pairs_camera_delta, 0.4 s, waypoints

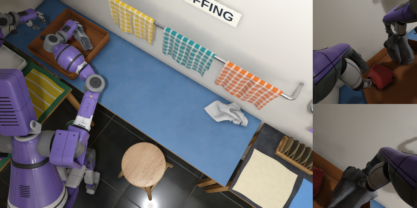R -442 -416 1406, 21 -10 97, 41 -89 -18, 2, tips 18 35 125, 22 52 126, 9 51 126, -13 47 122. L -631 -433 1375, 16 18 97, -68 74 -3, 22, tips 15 -28 124, 21 -65 125, 4 -65 125, -13 -65 122. Base. Camera 2126, 1 -35 -93

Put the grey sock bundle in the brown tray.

R: position x=-23 y=+62 z=+46 rotation rx=-5.9 ry=-2.3 rz=+2.1 grip=-2 thumb thumb_x=+2 thumb_y=+38 thumb_z=-20 index index_x=-4 index_y=-26 index_z=-13 middle middle_x=-4 middle_y=-13 middle_z=-7 ring ring_x=+0 ring_y=+0 ring_z=+0 | L: position x=+0 y=+0 z=+0 grip=+1 thumb thumb_x=+0 thumb_y=+0 thumb_z=+0 index index_x=+0 index_y=+0 index_z=+0 ring ring_x=+0 ring_y=+0 ring_z=+0 | base forward=+0 left=+0 turn_left=+0.0
